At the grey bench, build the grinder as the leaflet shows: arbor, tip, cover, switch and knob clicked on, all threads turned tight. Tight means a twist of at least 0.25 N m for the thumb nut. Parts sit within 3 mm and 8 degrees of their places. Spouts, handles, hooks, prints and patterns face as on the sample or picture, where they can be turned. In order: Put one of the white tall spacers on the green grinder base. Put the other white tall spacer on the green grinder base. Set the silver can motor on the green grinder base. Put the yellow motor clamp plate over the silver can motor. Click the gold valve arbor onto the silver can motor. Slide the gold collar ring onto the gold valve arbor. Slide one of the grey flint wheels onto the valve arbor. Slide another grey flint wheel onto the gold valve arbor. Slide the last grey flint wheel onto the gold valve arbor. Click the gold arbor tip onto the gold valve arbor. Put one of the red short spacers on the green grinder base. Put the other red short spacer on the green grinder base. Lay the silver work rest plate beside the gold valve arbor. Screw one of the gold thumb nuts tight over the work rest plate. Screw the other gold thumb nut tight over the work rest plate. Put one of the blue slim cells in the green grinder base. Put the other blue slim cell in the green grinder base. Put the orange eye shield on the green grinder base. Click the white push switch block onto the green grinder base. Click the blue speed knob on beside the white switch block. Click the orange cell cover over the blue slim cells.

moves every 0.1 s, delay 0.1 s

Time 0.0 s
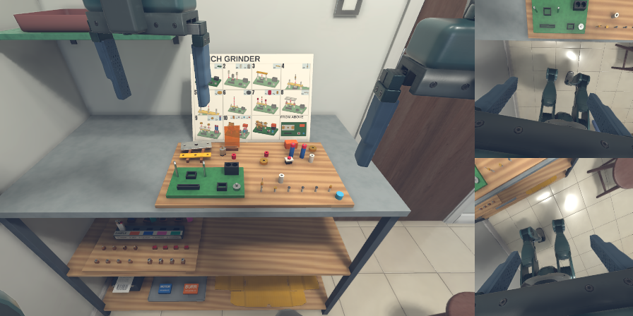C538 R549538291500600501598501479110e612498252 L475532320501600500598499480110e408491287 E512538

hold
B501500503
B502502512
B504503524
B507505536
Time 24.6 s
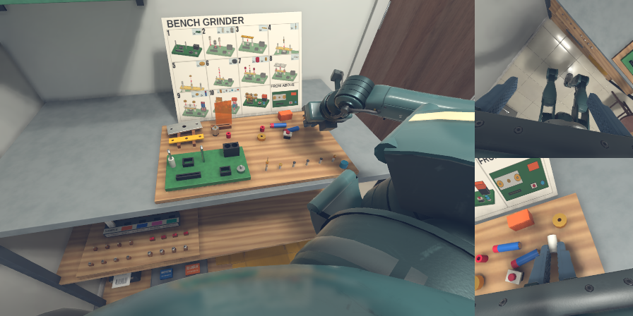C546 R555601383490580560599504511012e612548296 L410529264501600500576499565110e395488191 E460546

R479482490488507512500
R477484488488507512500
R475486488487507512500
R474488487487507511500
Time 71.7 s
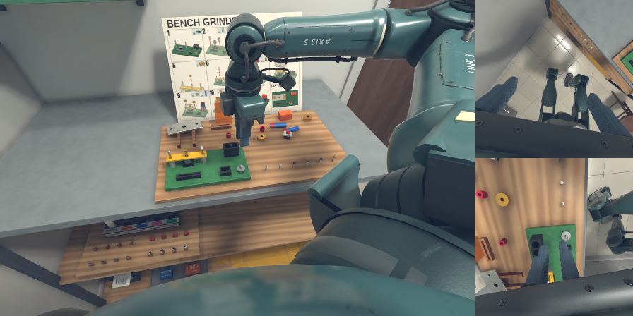C546 R505585344500600501531501405018e580528333 L410529264501600501576499565110e395488191 E460546

R548513501
R547515501
R544519500
R538522500e523524468
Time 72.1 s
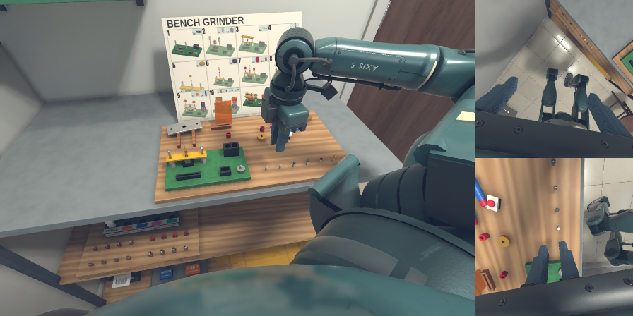C546 R527591345500600501531501405018e598540320 L410529264501600501576499565110e395488191 E460546

R525521500
R512518501
R505512500
R501506500
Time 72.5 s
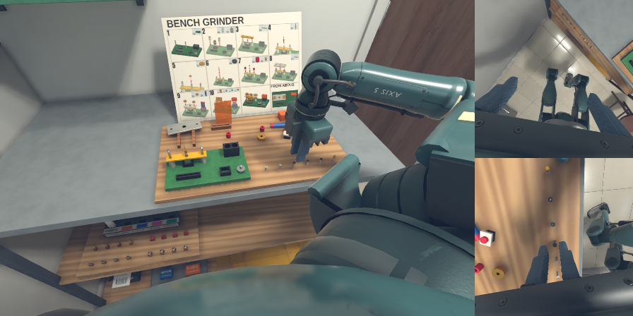C546 R539600345500600501531500405018e605547310 L410529264501600501576499565110e395488191 E460546

hold
hold
hold
R500504500
R500508500
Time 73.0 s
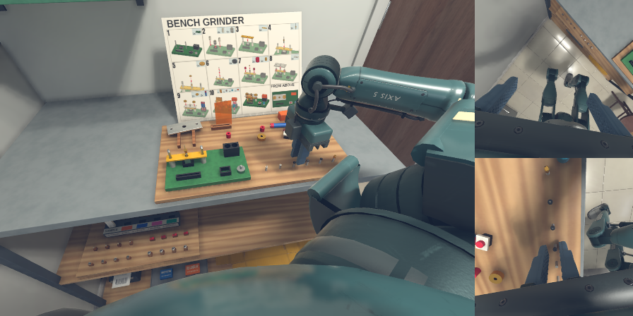C546 R539601345501600501531500405018e605547309 L410529264501600501576499565110e395488191 E460546

R500507500
R500504500
hold
hold
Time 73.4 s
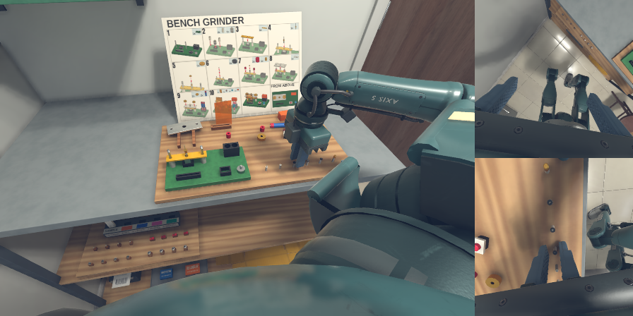C546 R539604345501600501531500405018e606547309 L410529264501600501576499565110e395488191 E460546

R499500500500500500482
hold
R500500500
hold
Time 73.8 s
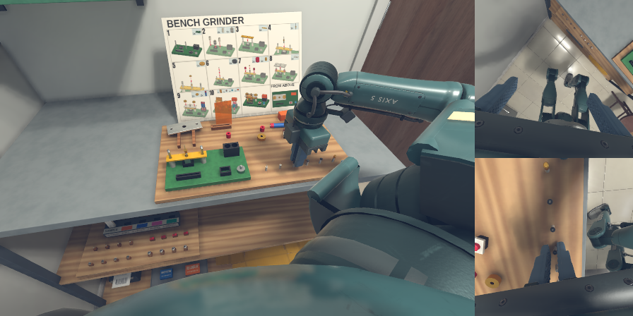C546 R539604345501600501531500405007e605547310 L410529264501600501576499565110e395488191 E460546

hold
hold
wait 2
R500494500
R499488500
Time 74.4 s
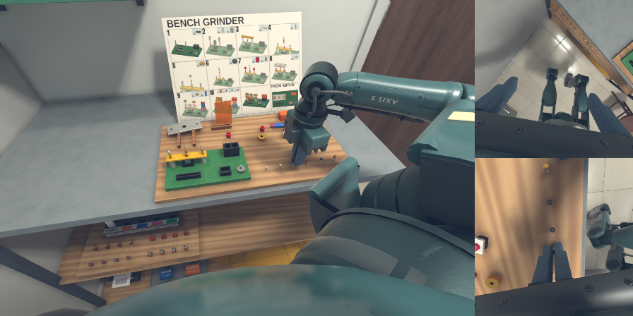C546 R539604345501600500531500405006e605547310 L410529264501600501576499565110e395488191 E460546

R495482500
R488479500
R476477500
R464477499
